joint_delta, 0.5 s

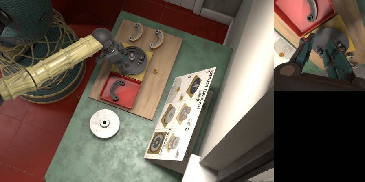R joints 128 36 67 115 -76 -66 25, 686 -28 138, 29 15 -94, -74 66 -12, 31. Torso joints 437. Camera 1114 -612 1766, -17 29 -94, 85 53 1

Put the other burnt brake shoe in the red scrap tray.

R519385503457532529881500 T499
